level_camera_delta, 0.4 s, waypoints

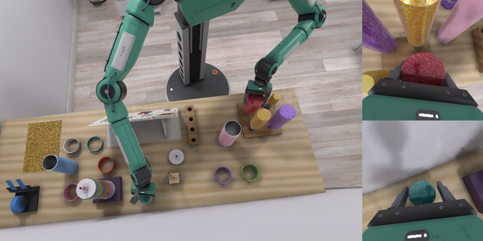R -223 1131 -21, -5 86 -51, -99 0 10, 76. L 331 1057 452, -10 87 -48, -98 -1 19, 84. Base. Camera 1975, -4 95 32, 100 4 0

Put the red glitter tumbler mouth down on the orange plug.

R499503501500501500472 L499500500500500500518 B500500500
